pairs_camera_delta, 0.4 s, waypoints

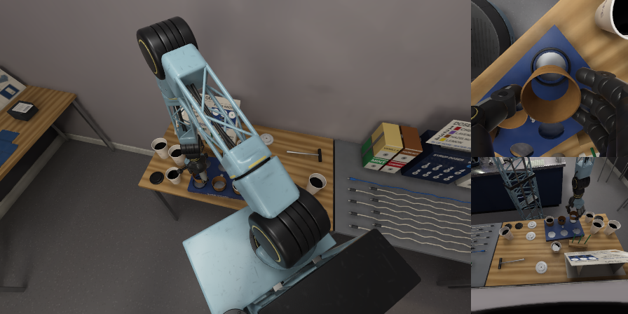R -193 93 1179, -1 52 85, -57 -70 43, 71, tips 0 -47 176, 30 43 178, 0 48 178, -30 43 178. Base. Camera 1176, 0 -54 -84

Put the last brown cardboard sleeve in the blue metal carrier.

position x=-7 y=+17 z=+23 rotation rx=+0.5 ry=-0.4 rz=+0.2 grip=-15 thumb thumb_x=+0 thumb_y=+3 thumb_z=+0 index index_x=+0 index_y=+0 index_z=+0 middle middle_x=+0 middle_y=-5 middle_z=+0 ring ring_x=+0 ring_y=+0 ring_z=+0 | base forward=+0 left=+0 turn_left=+0.0
